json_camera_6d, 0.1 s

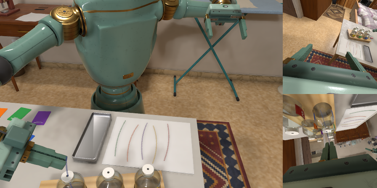R -174 144 458, 84 41 36, -6 -59 80, 3. L 301 -208 756, 0 93 -37, -100 -1 -3, 110. Camera 544, 0 -81 -59
{"right": {"position": [-0.174, 0.144, 0.458], "rotation": [-0.543, 0.695, 0.471, -0.062, -0.592, 0.803], "gripper": 0.003}, "left": {"position": [0.301, -0.208, 0.756], "rotation": [0.029, -0.371, -0.928, -1.000, -0.008, -0.028], "gripper": 0.110}}

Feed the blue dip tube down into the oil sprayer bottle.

{"right": {"position": [-0.174, 0.144, 0.458], "rotation": [-0.543, 0.695, 0.471, -0.062, -0.592, 0.803], "gripper": 0.032}, "left": {"position": [0.302, -0.208, 0.756], "rotation": [0.029, -0.371, -0.928, -1.000, -0.008, -0.029], "gripper": 0.110}}
